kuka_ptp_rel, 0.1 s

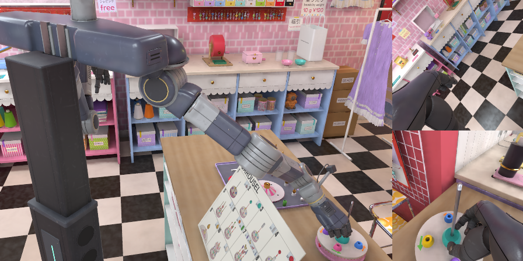R joints 74 58 -110 45 20 -53 149, 412 -682 77, 41 -26 -88, -53 -85 0, 14, tips 15 27 124, 15 69 126, 6 44 74, -10 40 66, -21 40 59. L joints 21 27 11 122 1 -112 -9, 410 368 359, 0 0 -100, -92 -39 1, 96, tips 15 12 123, 21 -106 124, 4 -106 125, -13 -107 122, -28 -104 102. Torso joints 758. Base. Camera -587 -718 858, 77 46 -44, 53 -85 3

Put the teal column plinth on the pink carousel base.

R: PTP_REL {A1 -1.34, A2 -0.09, A3 0.77, A4 -2.21, A5 0.64, A6 0.95, A7 -0.80}
R: GRIP(13.9)
